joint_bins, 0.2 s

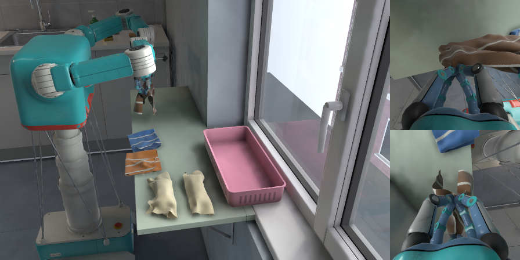R joints 101 26 -77 103 98 -82 -28, 360 27 172, 1 6 -100, -57 82 4, 8, tips 0 -10 123, 6 0 122, 0 11 123, -7 0 123. L joints 92 62 -77 120 -78 81 21, 383 176 172, -3 -7 -100, 56 -83 4, 4, tips 0 11 121, 1 0 123, 0 -7 122, -11 0 121. Torso joints 382. Base. Camera 376 -1494 768, 12 88 -47, 99 -15 -1

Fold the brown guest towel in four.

126 131 129 129 128 126 105 0 128 128 128 128 128 128 128 128 128 128 128 128 129 132 128 140 126 125 157 0 128 128 128 128 128 128 128 128 128 128 128 128 128 128 128 128
